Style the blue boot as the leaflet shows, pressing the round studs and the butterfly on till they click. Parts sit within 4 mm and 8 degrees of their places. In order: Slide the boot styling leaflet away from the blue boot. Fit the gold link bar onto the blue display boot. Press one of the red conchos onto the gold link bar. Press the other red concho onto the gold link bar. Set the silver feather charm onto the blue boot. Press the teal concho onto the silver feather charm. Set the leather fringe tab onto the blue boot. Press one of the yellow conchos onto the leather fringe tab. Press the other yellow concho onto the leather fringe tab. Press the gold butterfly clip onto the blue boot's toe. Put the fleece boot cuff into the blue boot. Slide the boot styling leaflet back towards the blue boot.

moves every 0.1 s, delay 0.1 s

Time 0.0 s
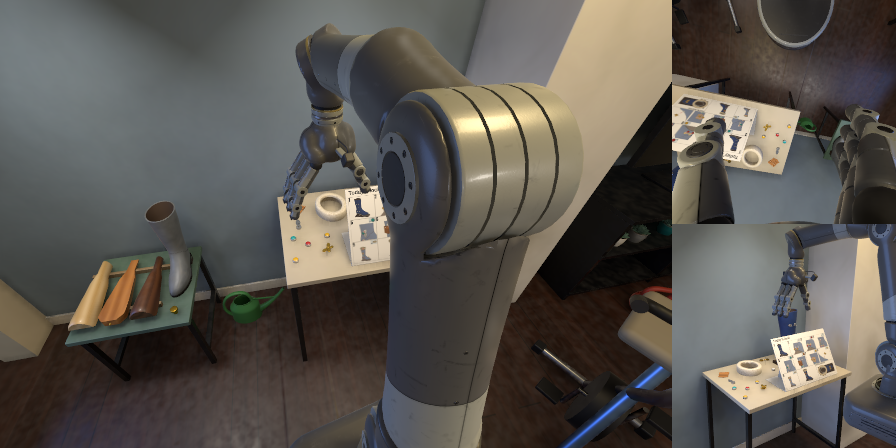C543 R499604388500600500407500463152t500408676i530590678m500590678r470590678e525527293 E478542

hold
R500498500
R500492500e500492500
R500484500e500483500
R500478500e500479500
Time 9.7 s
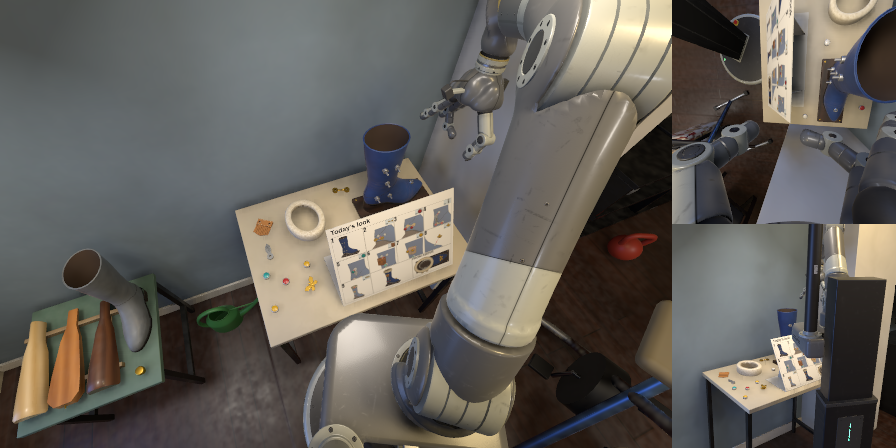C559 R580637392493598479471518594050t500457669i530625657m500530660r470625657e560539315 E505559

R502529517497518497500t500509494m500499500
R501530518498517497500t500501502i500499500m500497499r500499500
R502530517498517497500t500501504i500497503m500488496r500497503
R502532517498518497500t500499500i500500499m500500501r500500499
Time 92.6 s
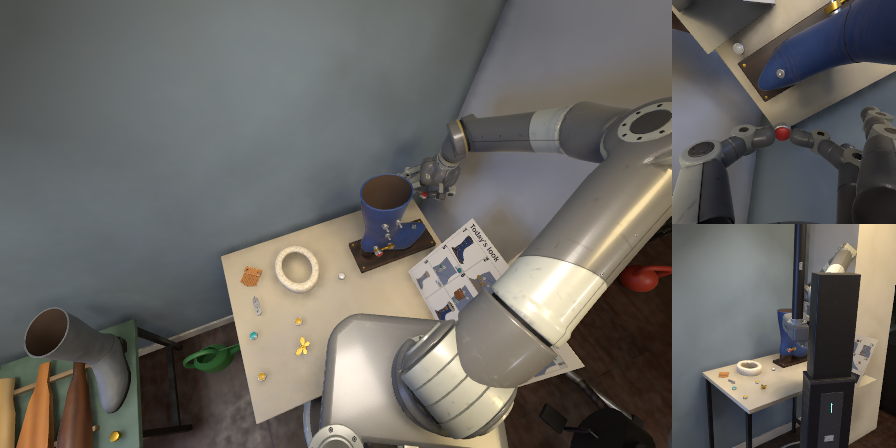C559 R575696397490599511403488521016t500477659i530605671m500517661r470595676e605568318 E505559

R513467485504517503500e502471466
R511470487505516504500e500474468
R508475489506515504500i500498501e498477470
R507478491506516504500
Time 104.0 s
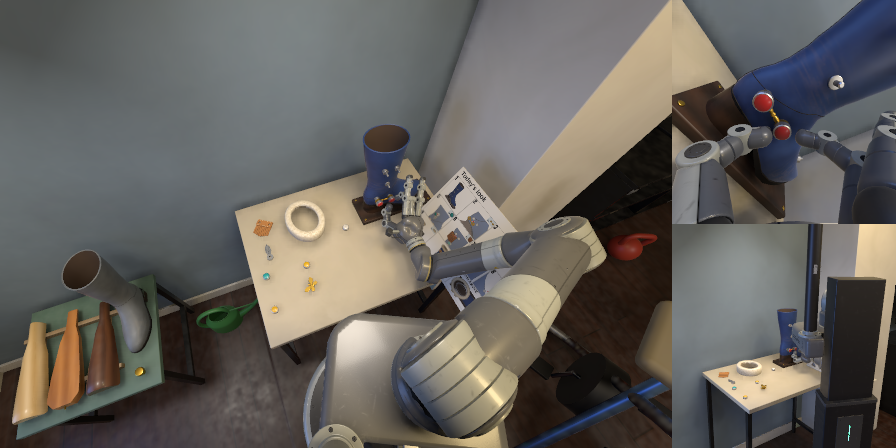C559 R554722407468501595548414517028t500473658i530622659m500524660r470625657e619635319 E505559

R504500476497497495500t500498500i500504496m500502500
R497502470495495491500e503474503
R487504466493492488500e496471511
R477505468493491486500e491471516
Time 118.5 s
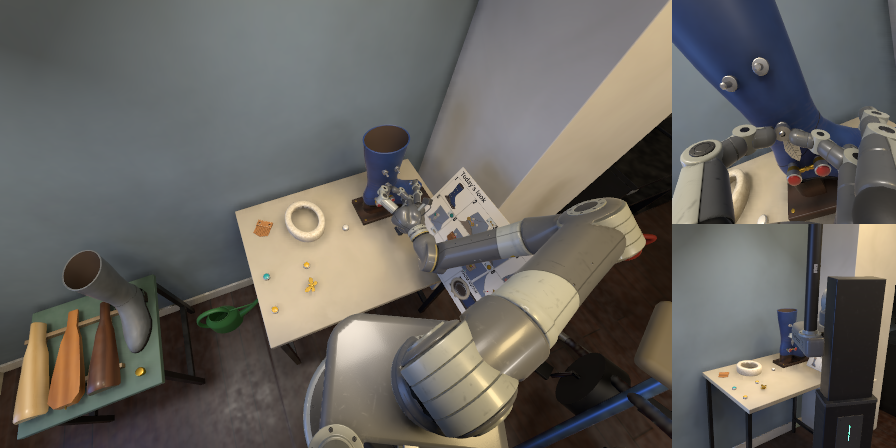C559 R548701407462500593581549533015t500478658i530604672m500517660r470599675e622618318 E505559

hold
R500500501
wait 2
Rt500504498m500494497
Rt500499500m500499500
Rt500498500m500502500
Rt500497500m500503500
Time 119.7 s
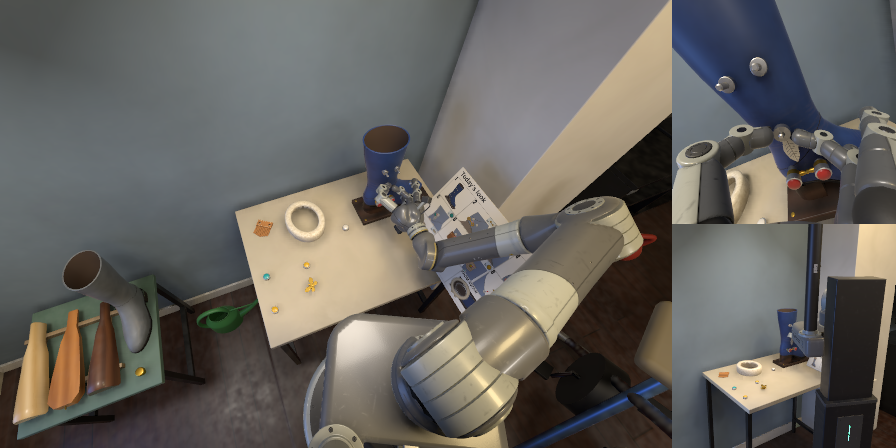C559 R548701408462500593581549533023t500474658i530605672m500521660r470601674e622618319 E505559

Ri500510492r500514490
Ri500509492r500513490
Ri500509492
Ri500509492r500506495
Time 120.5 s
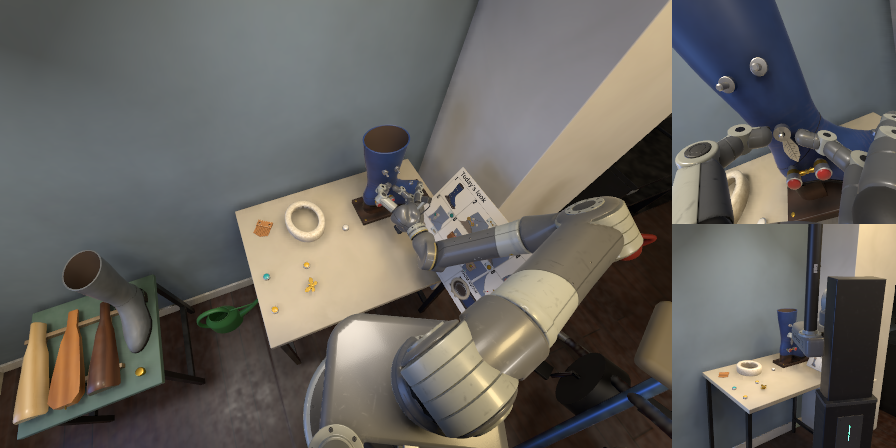C559 R548701408462500593581549533028t500473658i530624657m500524660r470625657e622618319 E505559

R502500494
R504500488500499500500e502494498
R505499482498498499500
R500500477495495497500t500497500m500504500
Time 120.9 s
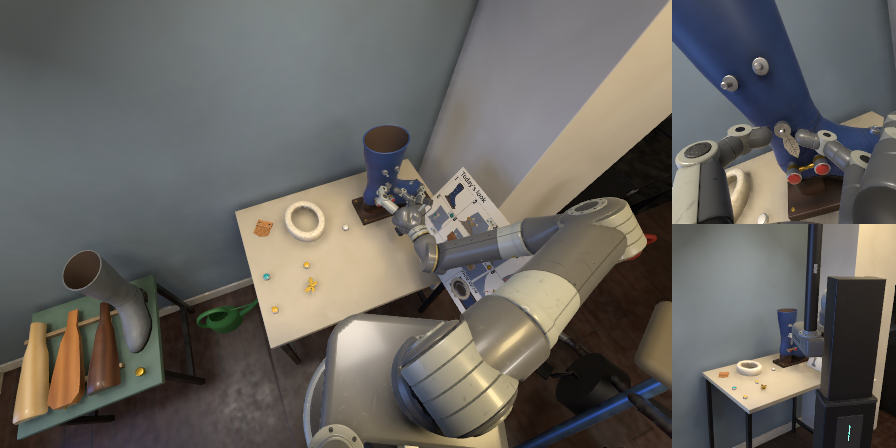C559 R548701405462500592580549533028t500473658i530625657m500524660r470625657e622617318 E505559

R492500472491492495500
R481500471489490494500
R470502473488489493500m500501500
R461503476488489492500
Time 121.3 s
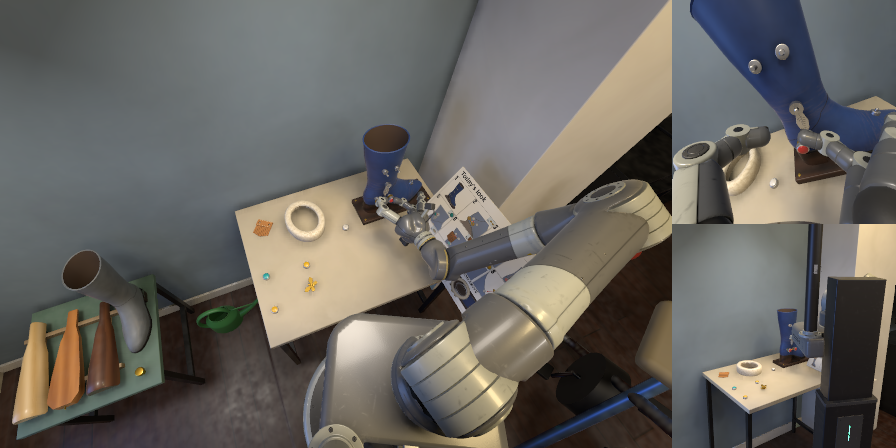C559 R543701392451517586580548536034t500471658i530625657m500528660r470625657e619600320 E505559

R456504478489490491500e470469524
R455504481490490491500e465470526
R454505484489490490500e460473525
R455506486489490490500e457472524
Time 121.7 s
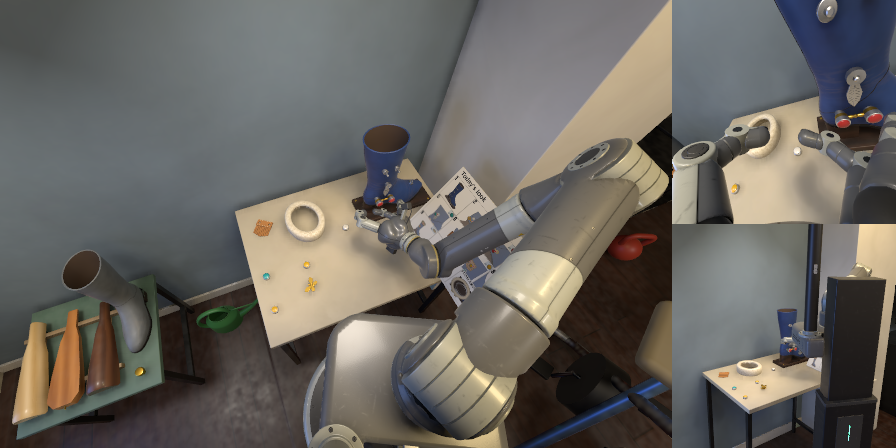C559 R526703383443534575580544540034t500471658i530625657m500528660r470625657e609591328 E505559

R458507487490490489500e453472522
R461508489490490489500e450473519
R463509491490491489500
R465509493491491488500
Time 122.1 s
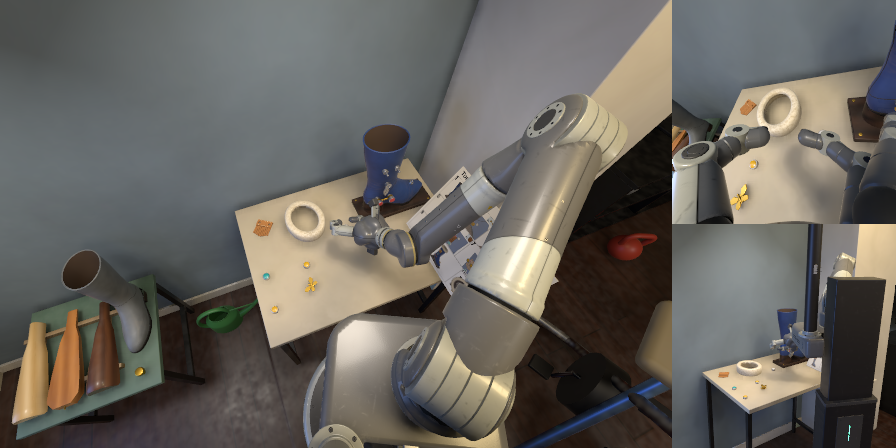C559 R508707376440554559580538546034t500471658i530625657m500528660r470625657e589579337 E505559

R466510493491490487500
R466511493491490487500
R465511493491491487500
R464511492492491487500
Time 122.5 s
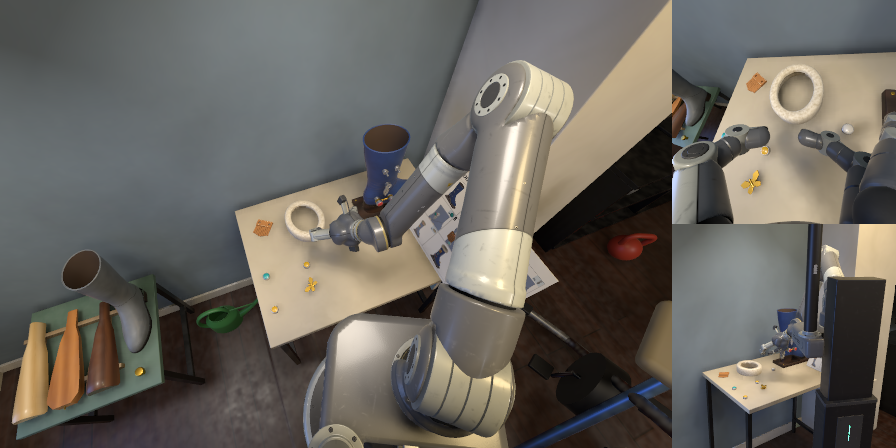C559 R492712373445572542579530553034t500471658i530625657m500528660r470625657e566570342 E505559

R463512490492491487500e433487498
R461513488492491486500e432491495
R460512487493491486500
R462513484494492487500
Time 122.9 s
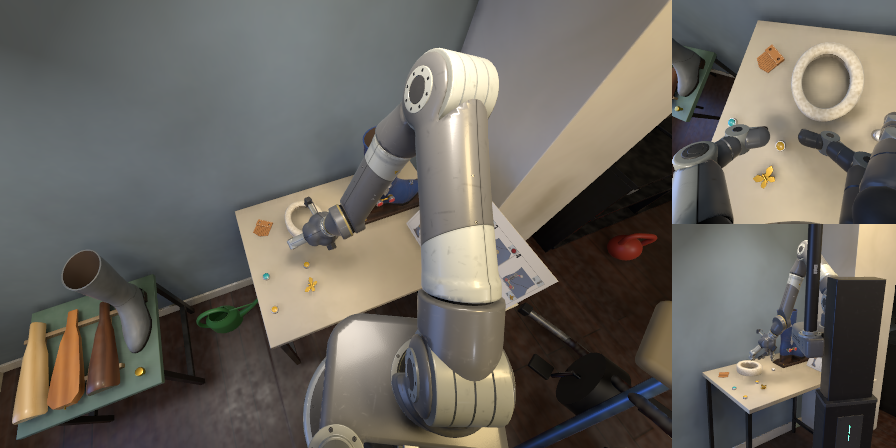C559 R476719368455586525576521561034t500471658i530625657m500528660r470625657e539566342 E505559

R463514482495492487500
R464514480495492487500
R465515479495493487500
R467516478495494487500
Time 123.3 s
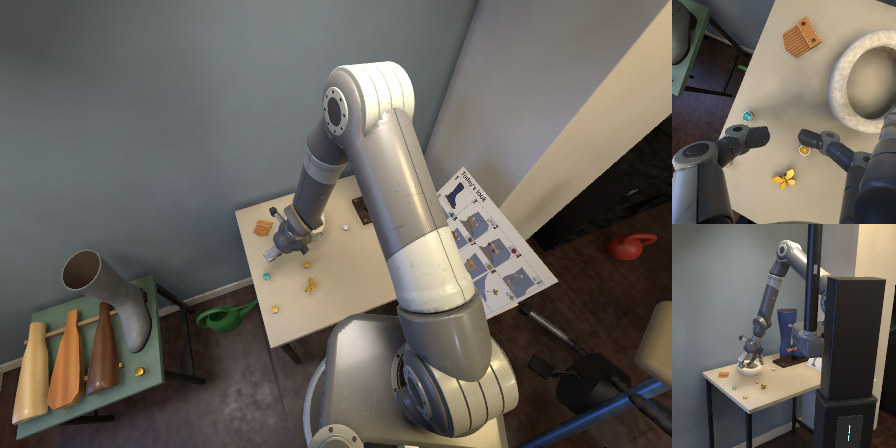C559 R460725360470595513571513569034t500471658i530625657m500528660r470625657e511567335 E505559

R468517478495493487500
R471519479496493486500
R480517485497494486500
R489513492497496489500
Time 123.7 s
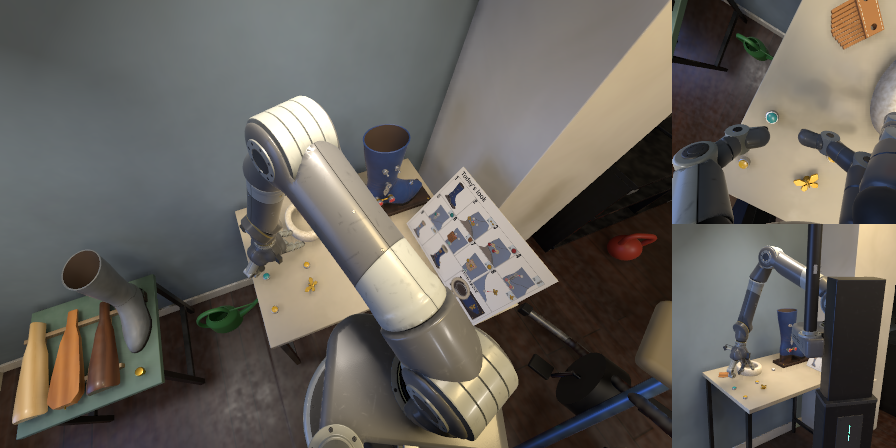C559 R446733350489599503565505576034t500471658i530625657m500528660r470625657e486574323 E505559

R496508497498498494500
R500503500500499498500
hold
hold
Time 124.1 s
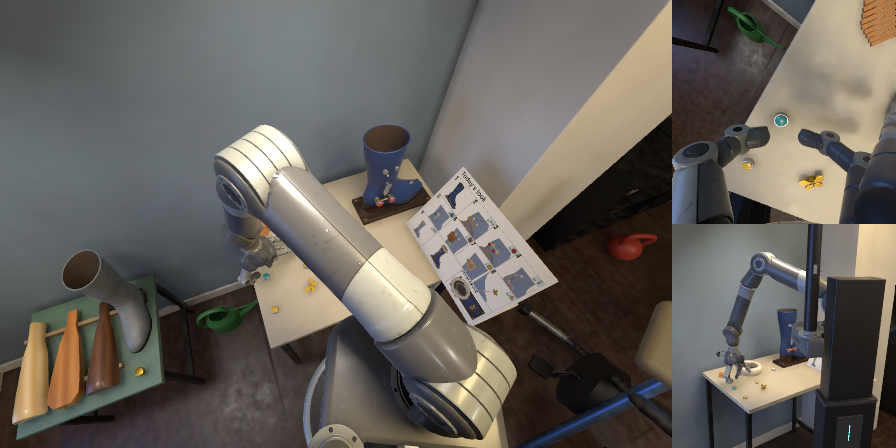C559 R443737347500600500562500578034t500470658i530625657m500528660r470625657e478580318 E505559

hold
R501510498
R501519495
R501520496
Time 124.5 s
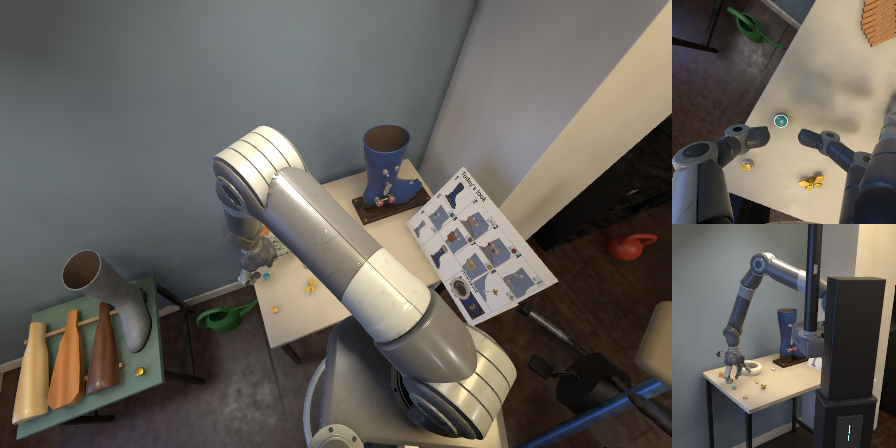C559 R443740347500600500562500578034t500470658i530625657m500528660r470625657e476583319 E505559

R501515498
R500512499
R500511500
R500507500
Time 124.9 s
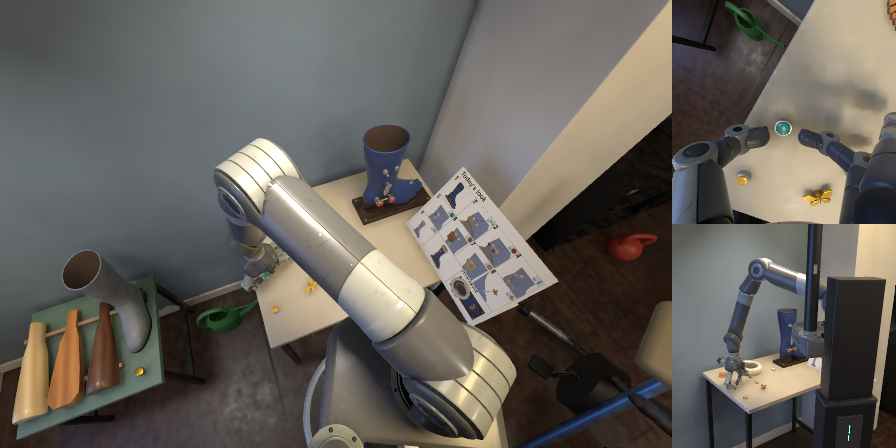C559 R443746346500600500562500578034t500470658i530625657m500528660r470625657e475587320 E505559

Re503503505
hold
hold
hold
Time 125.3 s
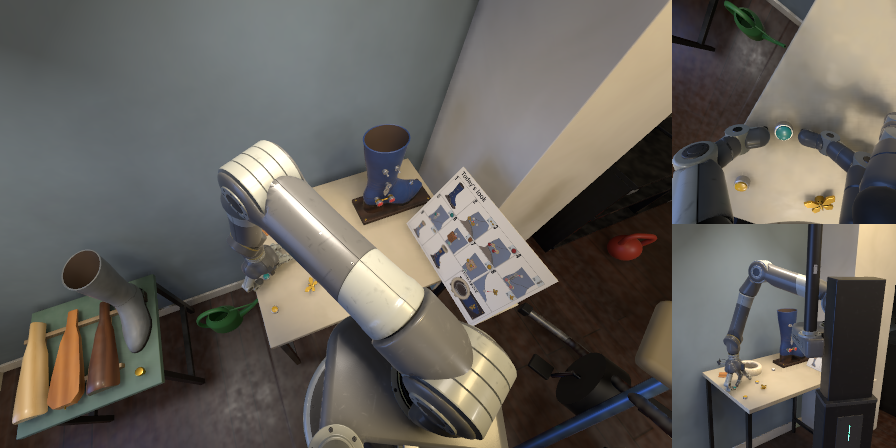C559 R443748346500600500562500578034t500470658i530625657m500528660r470625657e475589321 E505559

Rt500506500m500495500
hold
Rm500495500
Rt500503500m500495500
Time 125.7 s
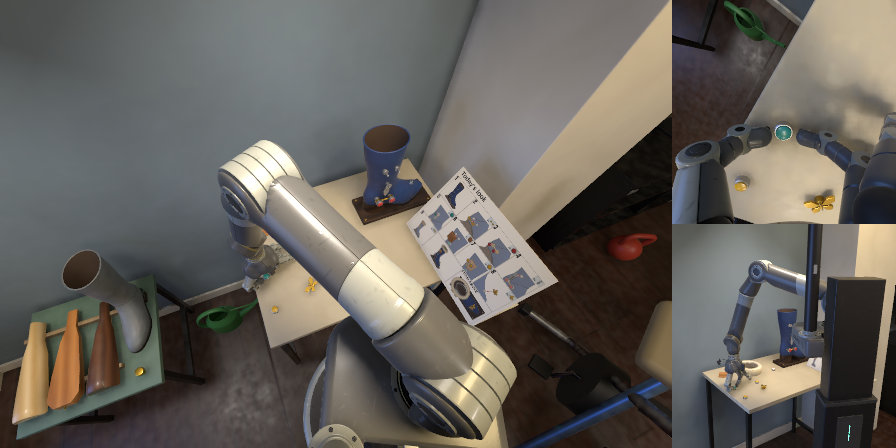C559 R443748346500600500562500578026t500475658i530625657m500524660r470625657e476589321 E505559

Rt500502500m500495500
Rt500503500m500495500
Rt500503500m500495500
Rt500499499m500499499
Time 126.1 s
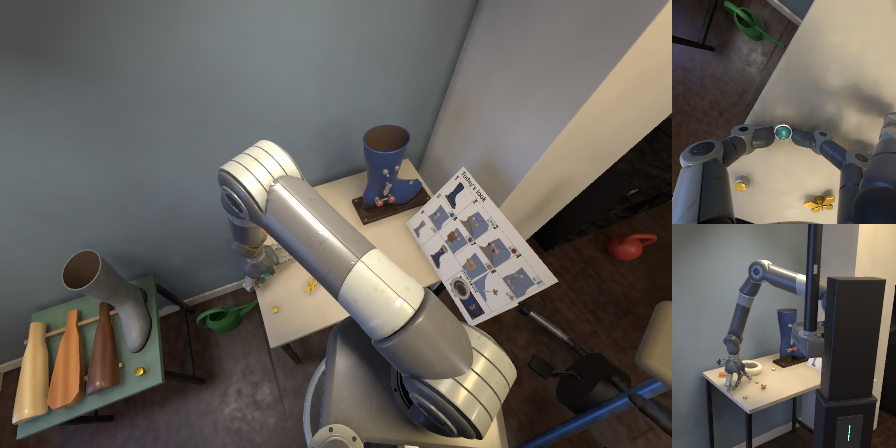C559 R443748346500600500562500578018t500477659i530625657m500519661r470625657e476589321 E505559

Rt500502498i500497502m500495497r500499501
Ri500495504r500497503
Rt500503498i500493506m500495498r500496504
Rt500504498i500494505m500494498r500495504
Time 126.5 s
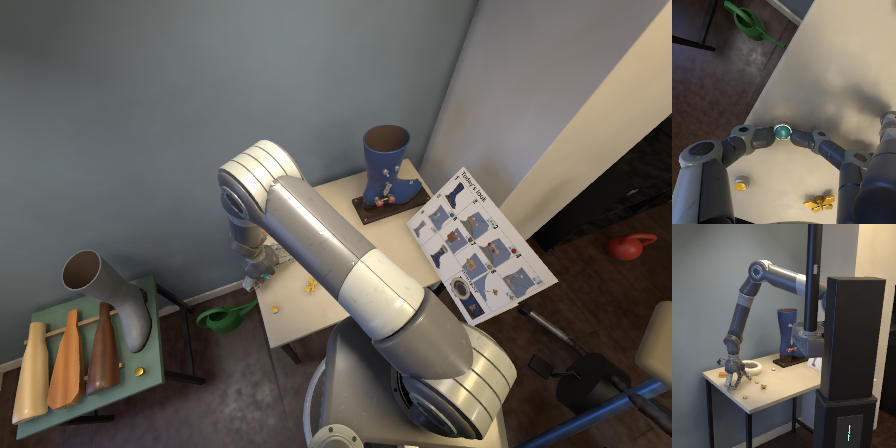C559 R443748346500600500562500578017t500477658i530621660m500518660r470623659e476588321 E505559

Ri500493505r500495504
Rt500505498i500493505m500492497r500497502
Ri500493505
R500498500t500506497i500494504m500491496r500501499
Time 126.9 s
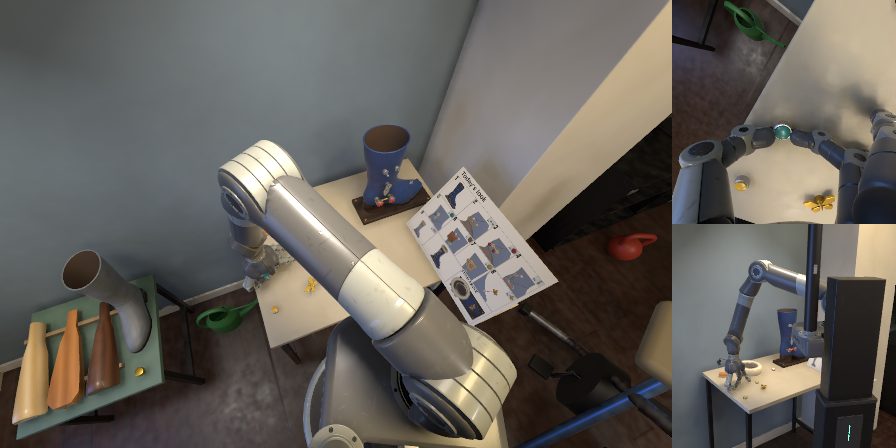C559 R443748346500600500562500578017t500477658i530613666m500517660r470613667e476588321 E505559

R500494500t500507497i500494504m500490496r500502499
R501487500501500501500i500495503m500489495r500502499
R503478501503500503500t500508496i500495503m500488494r500501499
R508472504506501507500t500509496i500495503m500487494r500499501
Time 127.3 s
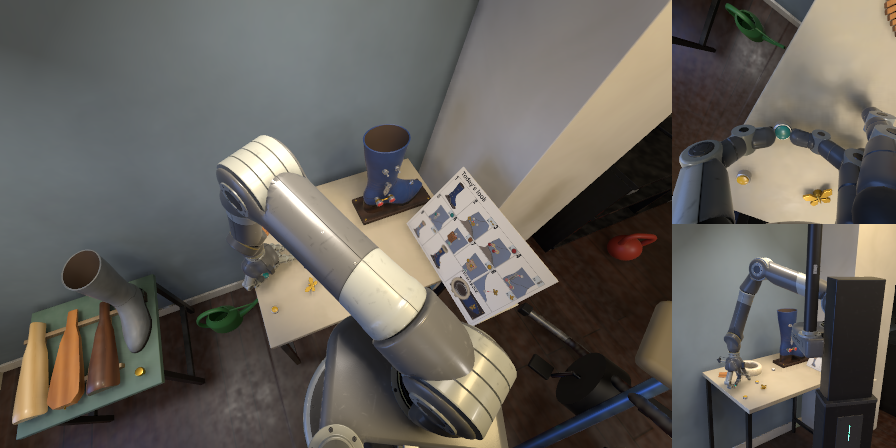C559 R444744346499600502562500578017t500477658i530606671m500517660r470613667e476586320 E505559

R516471508509502511500i500495503m500486493r500499501
R526474513511502513500
R535479518513502513500t500510495i500496502m500485492r500498501
R542484521513503512500
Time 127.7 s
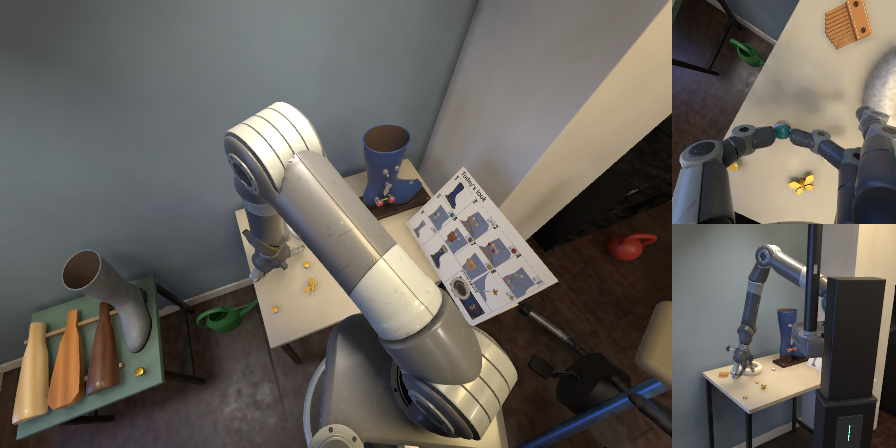C559 R452732351482597517564499577017t500477659i530601674m500517660r470610669e484571319 E505559

R546488522513503512500i500496502r500499500
R548489522513503512500
R548487521513503512500t500510494i500497501e535502525
R548485519513504511500e536504525
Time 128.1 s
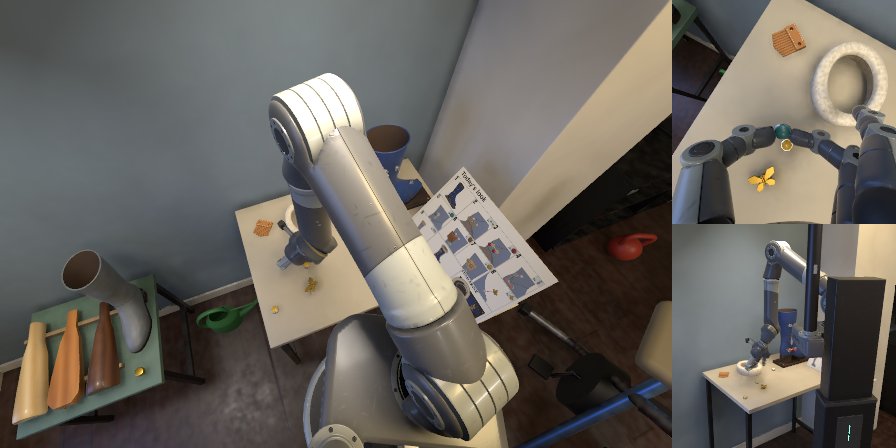C559 R472725361467587536568496573016t500478659i530597676m500517660r470603673e497566327 E505559

R548485517513504511500e540507526
R548484516513504511500e543512526
R549484515514504511500e548515527
R549485513514505511500e553521527
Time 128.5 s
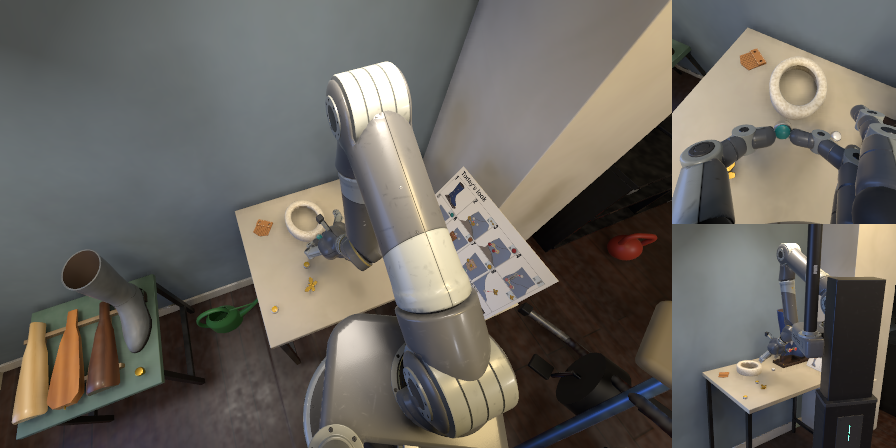C559 R496716370455569557574493567016t500478659i530595676m500517660r470602674e519570340 E505559

R550487512514505512500e559526526
R551489512515505512500e565531523
R551491513515506511500e569534518
R552492514515506511500e570534511
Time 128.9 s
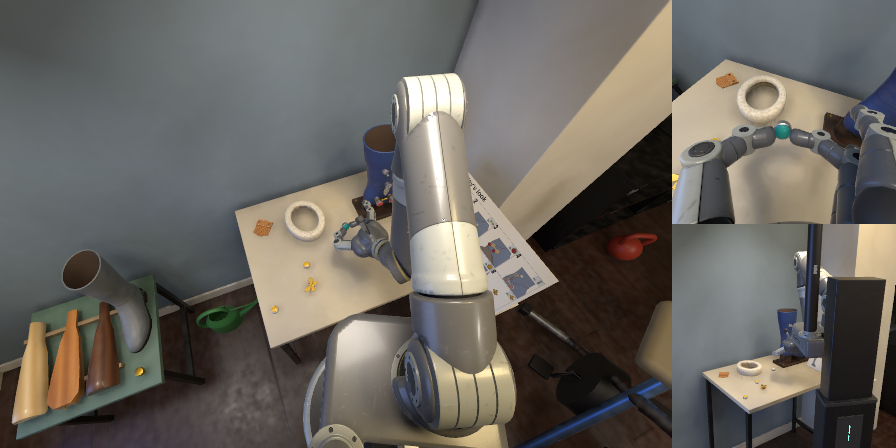C559 R515710375451551571580492560016t500478659i530595676m500517660r470602674e539578348 E505559

R551492515514506511500e569532503
R550491517514507510500e564528497
R549490519513507510500e558524492
R545491521513507510500e553524489
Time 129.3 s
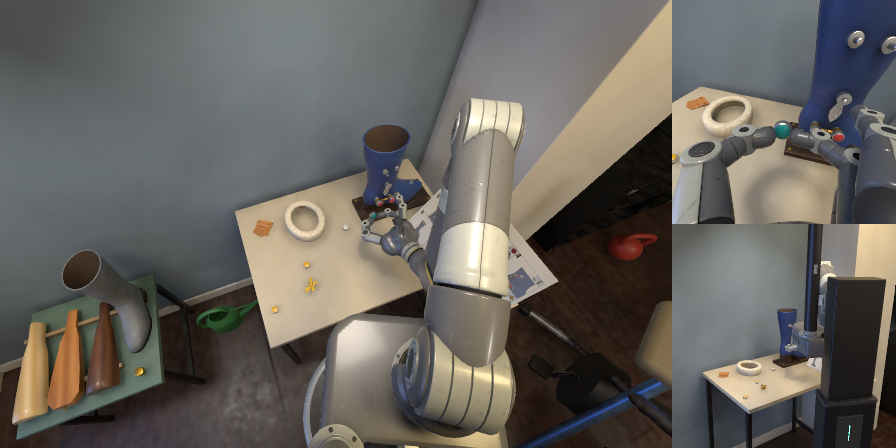C559 R537705382453527584586493550016t500478659i530595676m500517660r470602674e567590350 E505559

R540491523513508511500e550525486
R529493521512508510500e541523487
R516496517509507507500e526522491
R506498510506504505500
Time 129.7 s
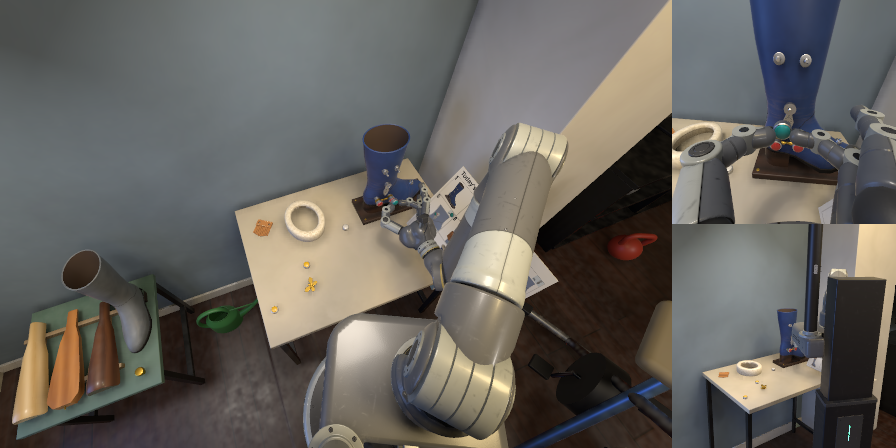C559 R552701392461505592592499539016t500478659i530595676m500517660r470602674e588600345 E505559

R501500504503502502500
hold
hold
hold
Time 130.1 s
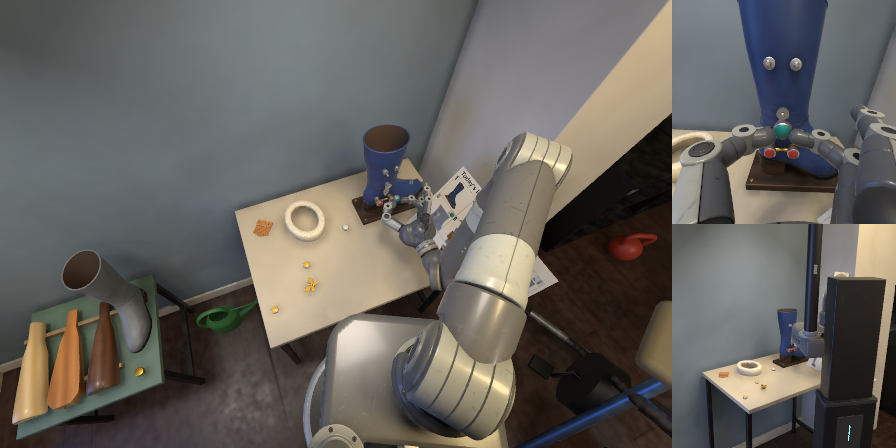C559 R553701394463500593593500537016t500478659i530595676m500517660r470602674e592604343 E505559

hold
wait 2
R498500504
R496500509
R495500514500499500500
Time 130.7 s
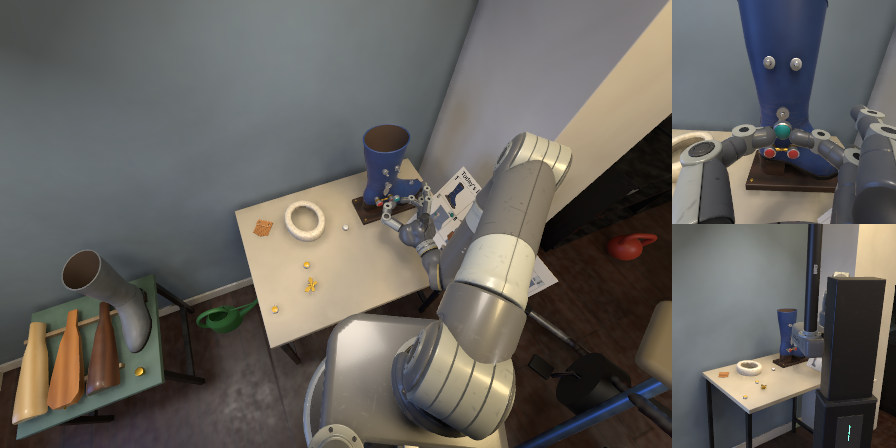C559 R553701395463500593593500537016t500478659i530595676m500517660r470602674e591604344 E505559

R494500516
R494499514
R496499511
R497500508
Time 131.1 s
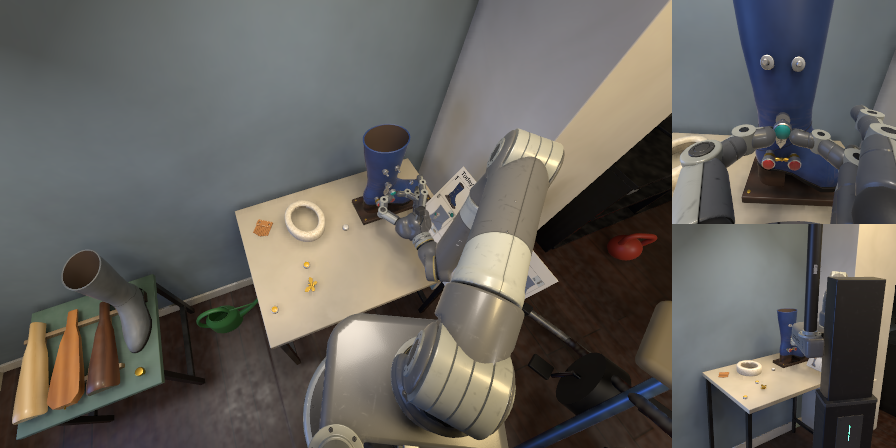C559 R550701401462500593593500538016t500478659i530595676m500517660r470602674e588603345 E505559

R497500506
R498500504
R498500504
R499500503e494498503
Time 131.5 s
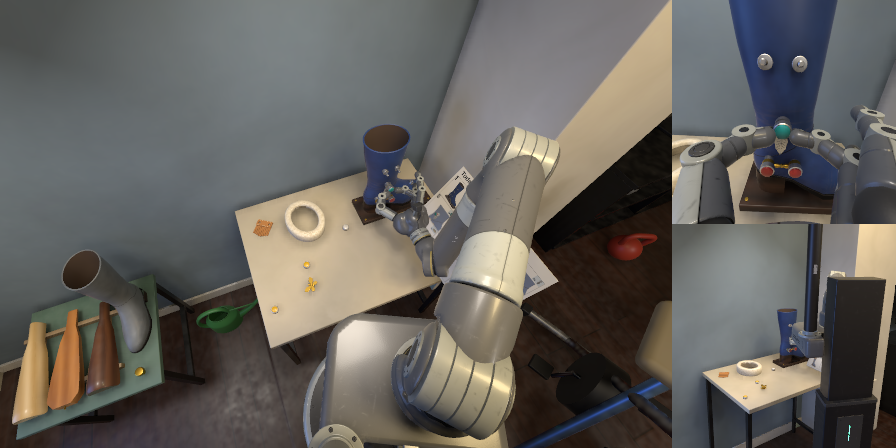C559 R549701404462500593593500538016t500478659i530595676m500517660r470602674e587603346 E505559

R499500502
hold
hold
hold
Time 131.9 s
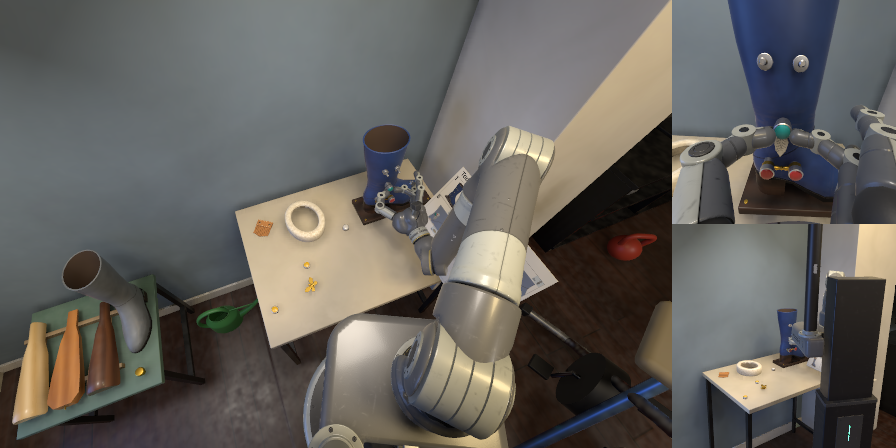C559 R549701405462500593593500538016t500478659i530595676m500517660r470602674e585603347 E505559

R499500502
R498500505
R498500506
R497500508
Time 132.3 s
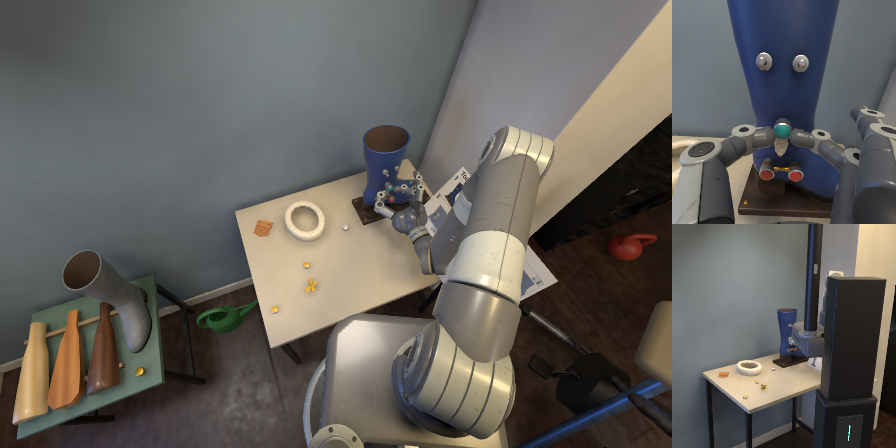C559 R548701406462500593593500538017t500477658i530595676m500517660r470602674e585603347 E505559

R496500510
R496499512
R496500511
hold
hold
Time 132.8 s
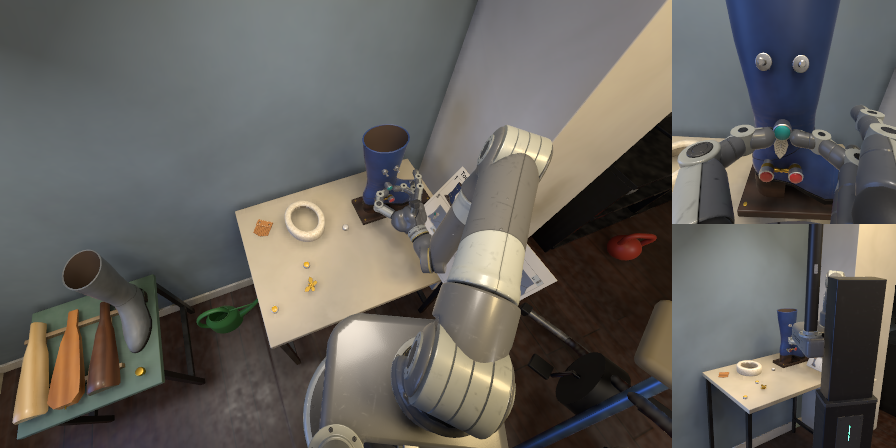C559 R548701407462500593593500538018t500477657i530595676m500518659r470602674e584603348 E505559

hold
R498500507
R499500504
R500500500
R501500497
R501500497
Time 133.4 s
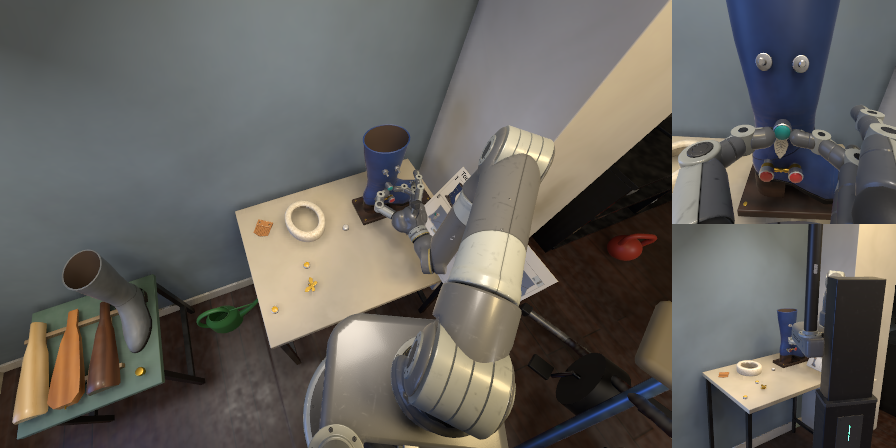C559 R549701405462500593593500538017t500477658i530595676m500517660r470602674e585603347 E505559

hold
hold
R500500500
hold
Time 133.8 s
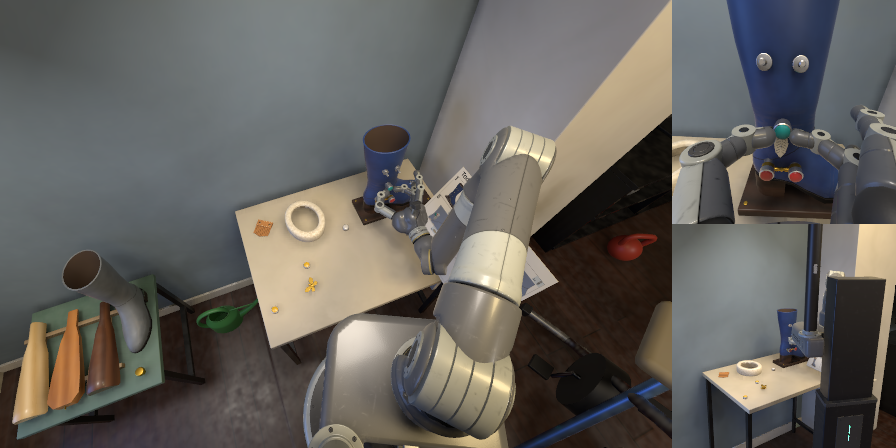C559 R549701405462500593593500538017t500478658i530595676m500517660r470602674e586603346 E505559

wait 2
Rt500506497i500499500m500490495r500503498
Rt500501499i500499500m500498499r500501500
Rt500499500i500501500m500501500
Rt500497500i500501500m500503500
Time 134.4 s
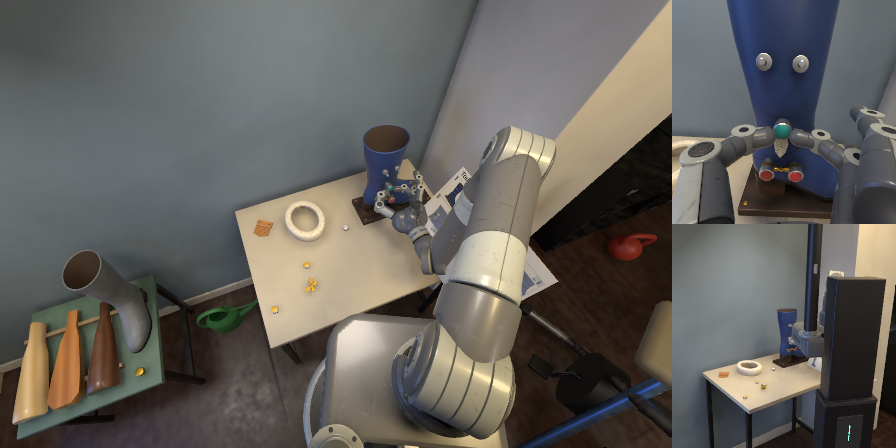C559 R549701405462500593593500538017t500477658i530594676m500517660r470602674e585603346 E505559

Rt500496500m500505500
Rt500495500i500508496m500507500r500506496
Rt500497500i500517491r500513491
Rt500499500i500519488r500516488
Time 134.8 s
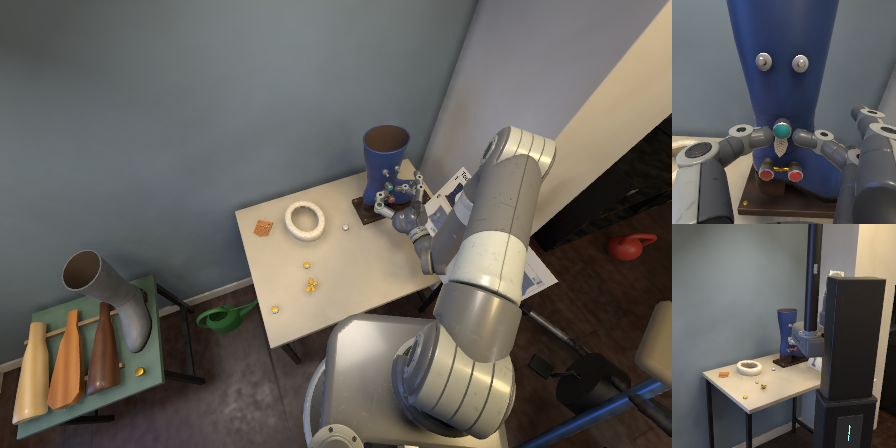C559 R549701405462500593593500538025t500474658i530597675m500522660r470604673e585603346 E505559

Ri500516489
Ri500513490r500510492
Ri500509493
Rr500504497
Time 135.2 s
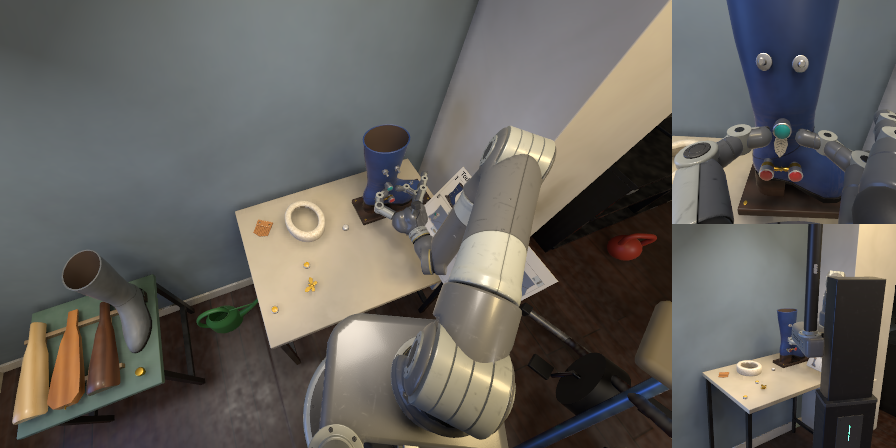C559 R549701405462500593593500538029t500473658i530619661m500525660r470620661e585603346 E505559

Ri500502498
hold
Ri500501499r500501499
R501500498r500502498
R503500493
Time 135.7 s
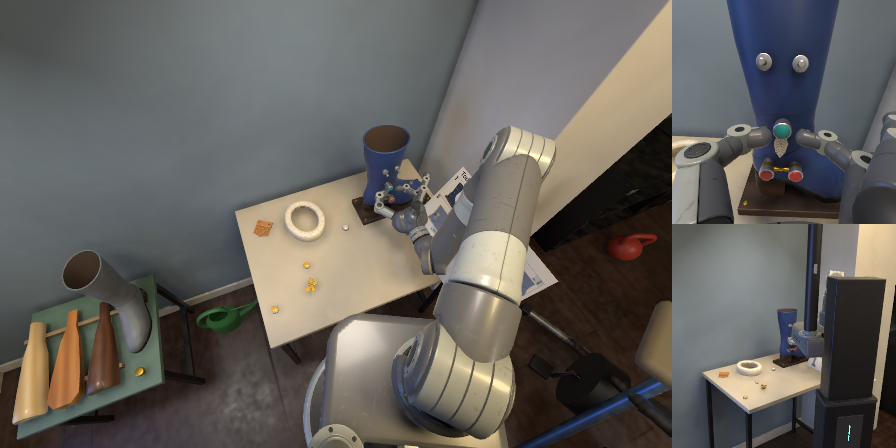C559 R549701405462500593593500538029t500473658i530624657m500525660r470623659e586603346 E505559

R504500488499500501500
R505500485496502502500
R504500485493504503500t500497500m500503500
R501499487490507505500
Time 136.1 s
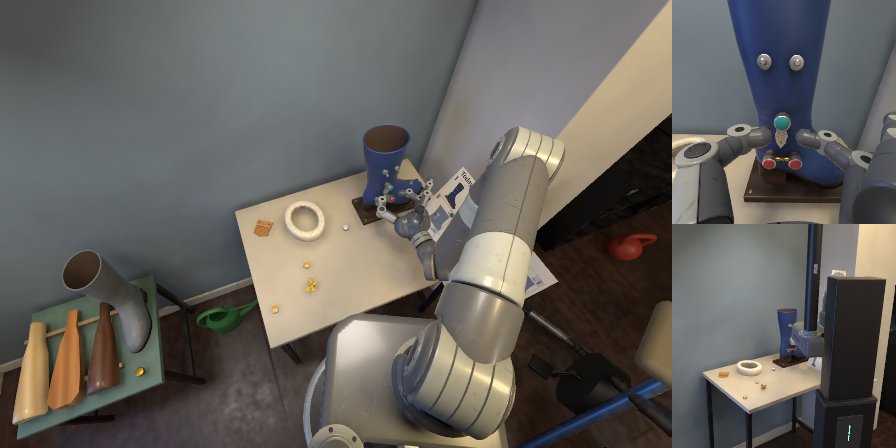C559 R551701400464503593593503535029t500473658i530625657m500525660r470623659e588602345 E505559

R499499489487509506500e493478499
R496501491486509506500
R492502493487509507500
R490502495487510507500
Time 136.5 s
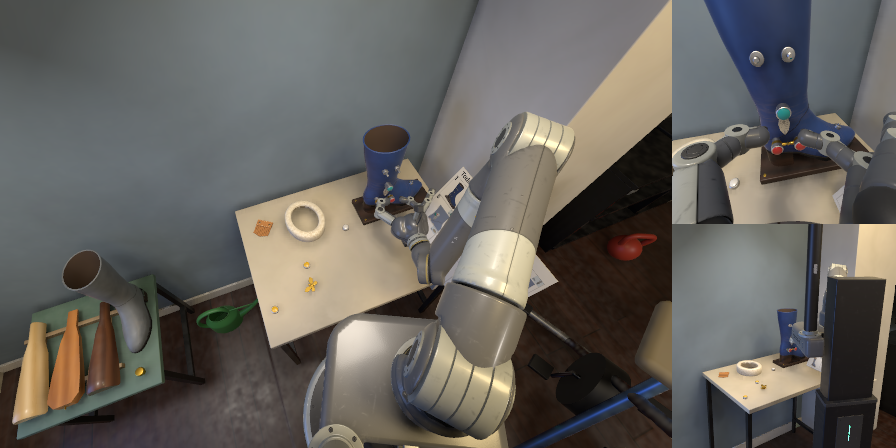C559 R550702395476519595596518521035t500470658i530625657m500528661r470623659e586594344 E505559

R488503496487510507500
R484504498487510507500
R481504500487511507500
R479504501488511507500e479484503
